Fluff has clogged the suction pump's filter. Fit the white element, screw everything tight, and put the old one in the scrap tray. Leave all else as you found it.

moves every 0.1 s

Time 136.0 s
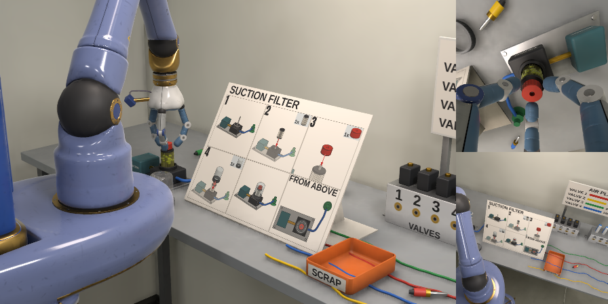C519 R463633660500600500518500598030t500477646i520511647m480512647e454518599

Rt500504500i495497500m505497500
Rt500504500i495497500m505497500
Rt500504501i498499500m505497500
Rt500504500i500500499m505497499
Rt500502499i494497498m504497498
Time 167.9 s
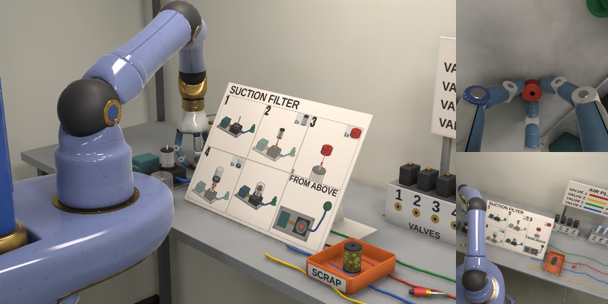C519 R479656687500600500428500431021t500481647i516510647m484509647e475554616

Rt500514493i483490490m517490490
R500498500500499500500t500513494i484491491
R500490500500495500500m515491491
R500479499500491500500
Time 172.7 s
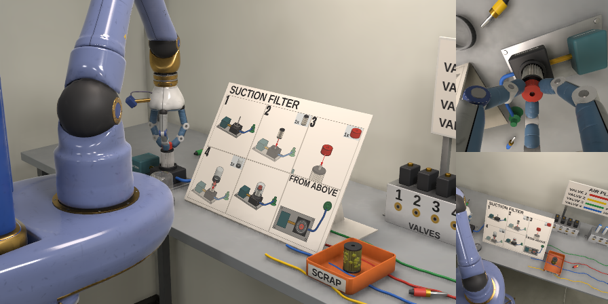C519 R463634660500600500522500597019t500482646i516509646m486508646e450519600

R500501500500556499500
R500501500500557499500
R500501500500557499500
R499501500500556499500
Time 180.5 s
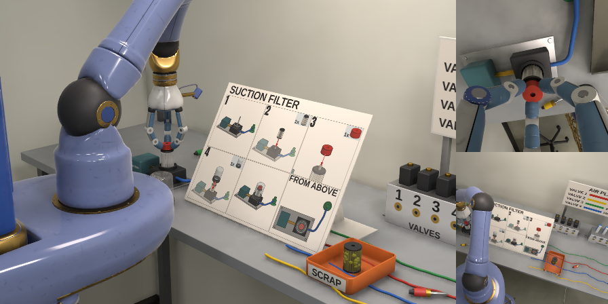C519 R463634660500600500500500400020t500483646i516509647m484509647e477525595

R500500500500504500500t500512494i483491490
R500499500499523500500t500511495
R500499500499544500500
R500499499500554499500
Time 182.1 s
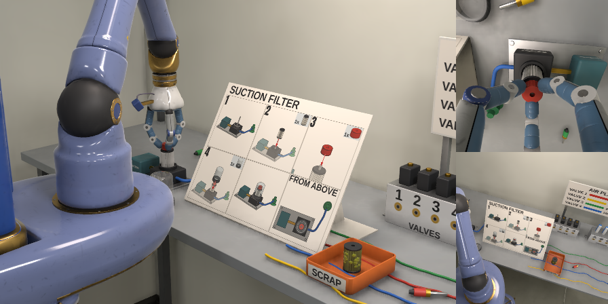C519 R463634660500600500482500598019t500483646i516507646m485509646e453518599

R501500501500555500500
R501500501500556500500
R501500501500555499500t500512494i482496492m515491492
R501500501500555499500
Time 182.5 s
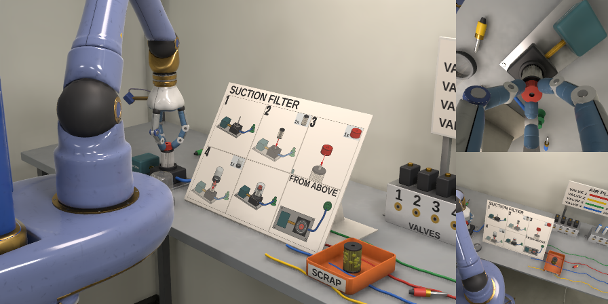C519 R463634660500600500561500579019t500483646i515508646m484508646e446519601

R501500500500555499500
R501500500500555499500
R501500500500556499500
R501500500500555500500
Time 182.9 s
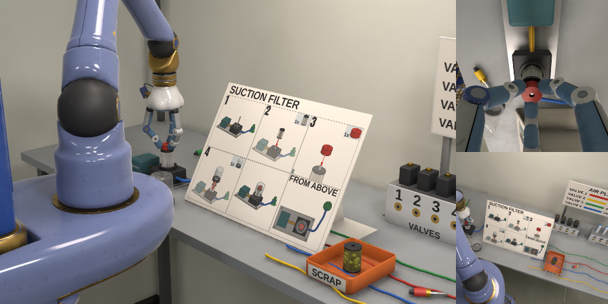C519 R463634660500600500600500508019t500483646i515508646m484508646e440519602

R501500500500555500500e481505505
R501500500499555499500
R501500500499556499500i484494492m517492491
R501500499500556499500
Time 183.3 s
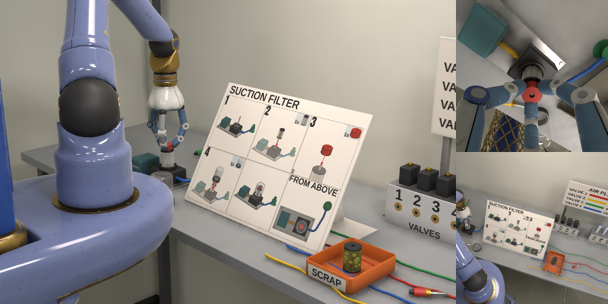C519 R463634660499600500572500431019t500483646i514509646m483508646e432522605

R500500499500555499500
R500500500500555499500
R500500500500555499500
R500500500500555499500
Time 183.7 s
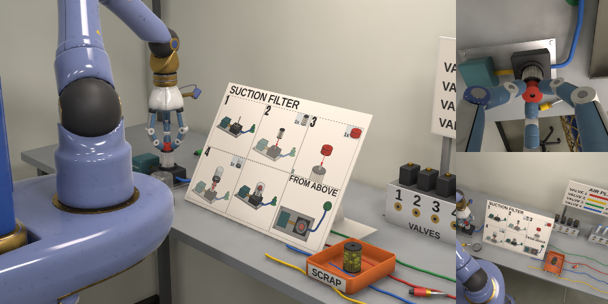C519 R463634660500600500497500400019t500483646i515509646m484509646e425525606

R500500500500551500500
R500500500500532500500
hold
R499500500500502500500
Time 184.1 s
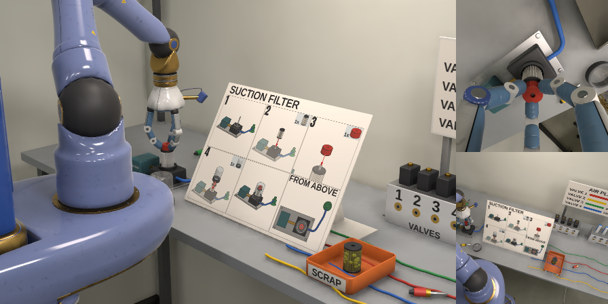C519 R463634660500600500459500409019t500484645i515509646m484509646e421527607

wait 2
Rt500508496i488495494m513493493
Rt500503499i496498498m505498498
Rt500499500i500501500m499500500
Rt500499500i501501500m499501500
R500500500t500498500i501501500m498501500
Rt500498500i501501500m498501500
Rt500495500i504503500m496502500
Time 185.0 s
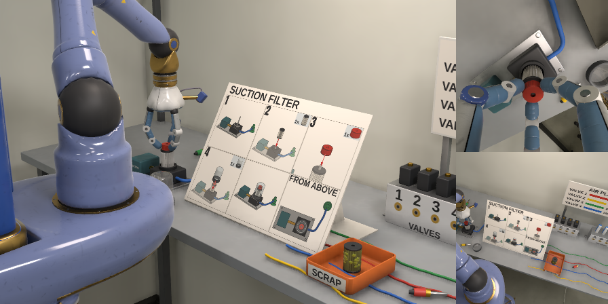C519 R463634660500600500459500409025t500480646i518510647m481511647e421527607

Ri505503499
Ri503502500
Rt500498501
R500499500500496500500
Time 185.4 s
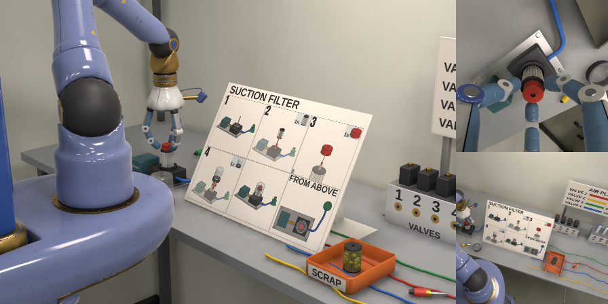C519 R463634660500600500460500408033t500476647i522513647m479512647e421527607

R500499500500477500500
R500500500500456500500
R501500500500447500500
R500500500500445500500
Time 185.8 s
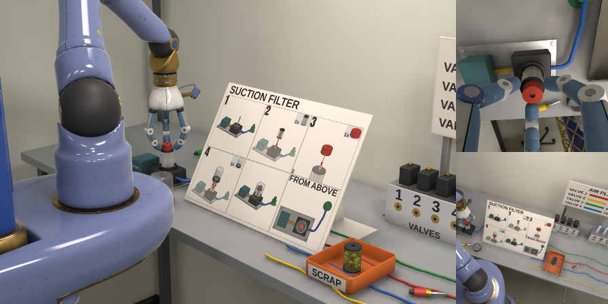C519 R463634660500600500523500403034t500475647i522513647m479512647e426524606

R500500499500444501500
R500499499500444501500
R500499500500445501500
R500499500500445501500
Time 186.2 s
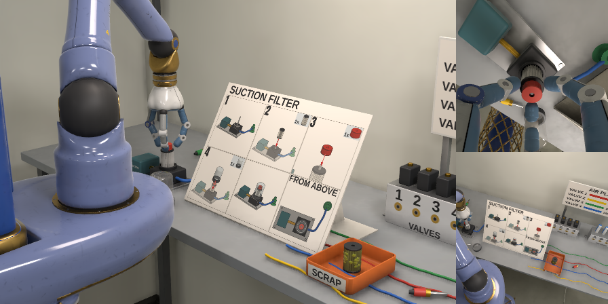C519 R463634660500600500588500452034t500475647i522513647m479512647e433521604

R501500500500445501500e513496497
R500500500501445501500
R500500500501445501500
R501500499500445500500
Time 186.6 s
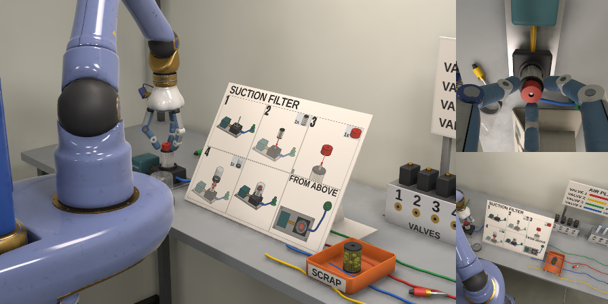C519 R463634660500600500594500533034t500475647i522513647m479512647e440519602

R500500500500446500500
R500499500500445501500
R500499500500445501500
R500500500500445501500
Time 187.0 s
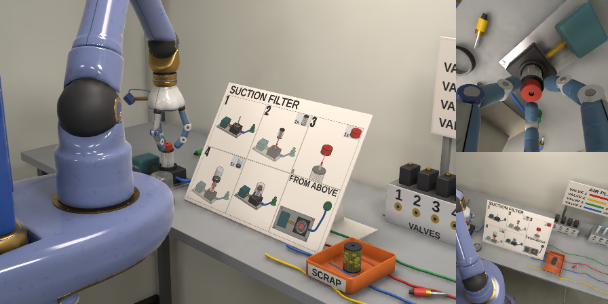C519 R463634660500600500538500592034t500475647i522513647m479512647e447519601

R500500500500445501500
R500500500500445501500
R500500499500445500500
R500500499500445500500
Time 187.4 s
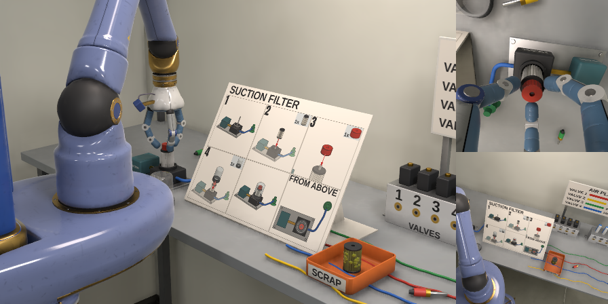C519 R463634660501600500457500590034t500475647i522513647m479512647e454519599

R500500500500445501500
R500500500500445501500
R501499500500445501500
R500499500500445501500e513502497
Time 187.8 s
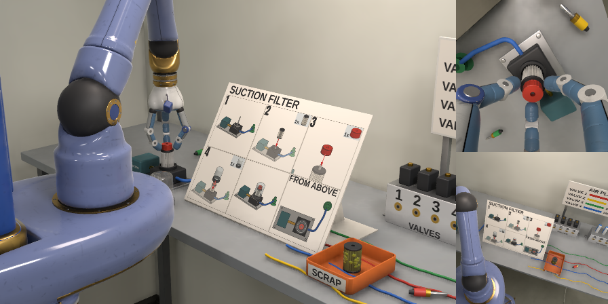C519 R463634660500600500404500529034t500475647i522513647m479512647e461520598

R500500500500445501500
R500500500501446500500
R501500500501445500500
R500500499500445501500
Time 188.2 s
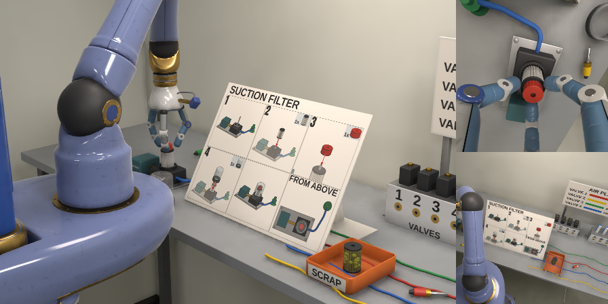C519 R463634660500600500414500448034t500475647i522513647m479512647e467521597

R500500500500445501500
R500500500500445500500
R500499500501445500500
R500500500500449501500
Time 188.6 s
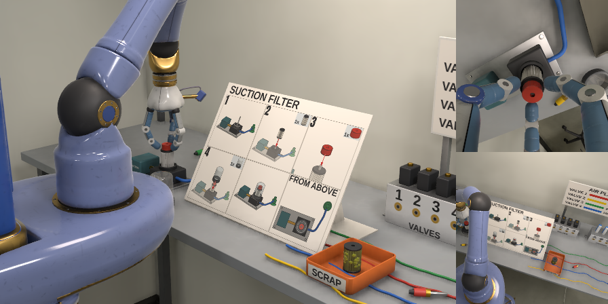C519 R463634660500600500480500402034t500475647i522513647m479512647e475524595

R501500500500468501500
hold
hold
hold
R500500500500500500500t500504500i497498500m503499500
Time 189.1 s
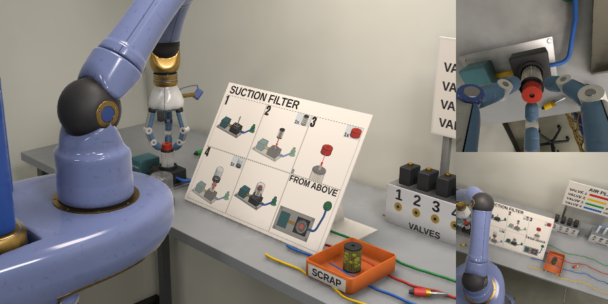C519 R463634660500600500499500400034t500475647i522513647m479512647e477525595

Rt500506500i495497500m505498500
Rt500506500
Rt500506500i495497500m505497500
Rt500506500i495497500m500500499
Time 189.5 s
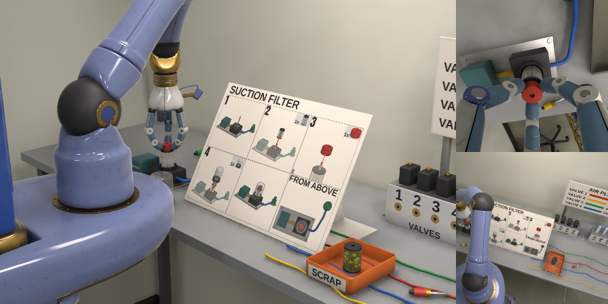C519 R463634660500600500499500400023t500482647i517510647m482511647e477525595

Rt500501499i495497499m500500499
Rt500504498i496497498m506496498
R500500499t500509495i491494494m513492494
R500500499500504500500t500511495i489493493m515491493
R500499500500523500500t500511495m513492494
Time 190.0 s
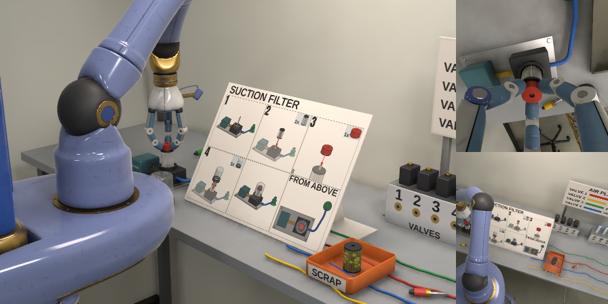C519 R463634660500600500497500400020t500483647i515508646m483510647e477525595

R500499500500544499500
R500499500500553499500t500511495i488494494m513492494
R500499500500555500500t500512494i486493492m514490492
R500499500500556500500t500514493i484492491m515489491
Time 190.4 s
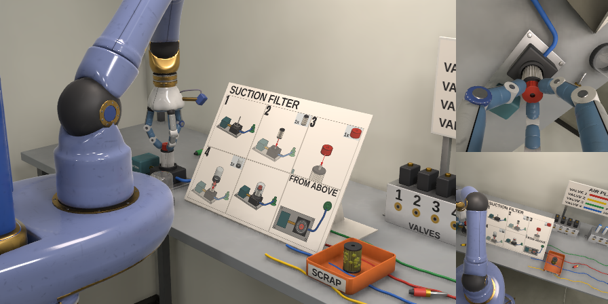C519 R463634660500600500430500428020t500483647i516509646m484511647e471522596

R499499500499555499500i483491491m516488491
R499499500499556499500
R500499500500555499500
R500499500500555499500e480495503
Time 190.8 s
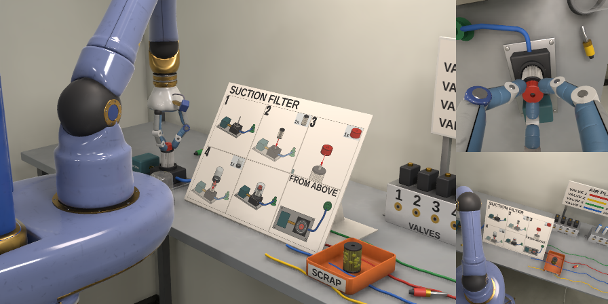C519 R463634660500600500400500504019t500483646i516508647m484510646e464520597

R500499500500555500500
R500499500500556500500
R500499500500555499500
R500499501499554499500i482492490
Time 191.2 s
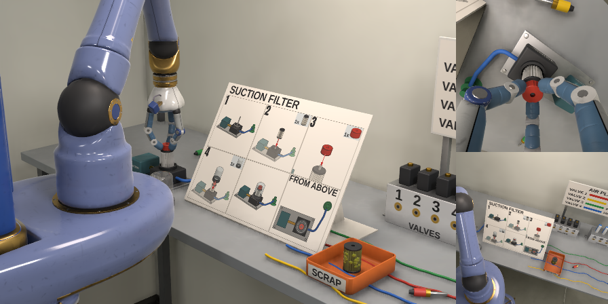C519 R463634660500600500436500576019t500483646i516508647m484510646e456519599

R500499501499555500500
R500500501500555500500
R500499501500555499500
R500499500500556499500
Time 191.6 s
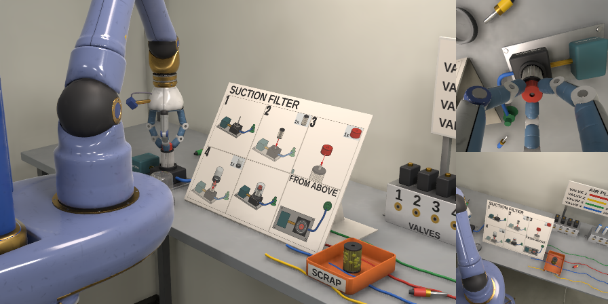C519 R463634660500600500513500599019t500483647i516508646m484509646e450519600

R501500500500556499500
R501499500500556499500
R501499501500555500500
R501499501500555500500i482493491m514489492
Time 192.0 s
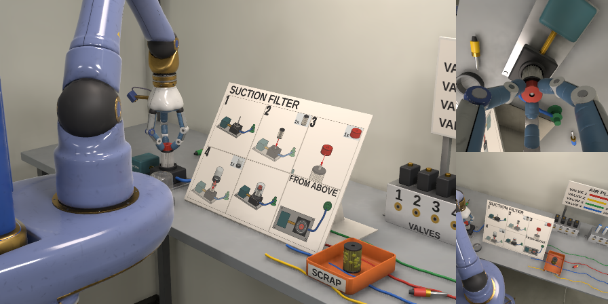C519 R463634660500600500583500556019t500483647i515508646m484509646e443519602

R501499500500556499500
R500499500500556499500e480504504
R501499500500555499500
R500499500500555500500i484493491m516490491
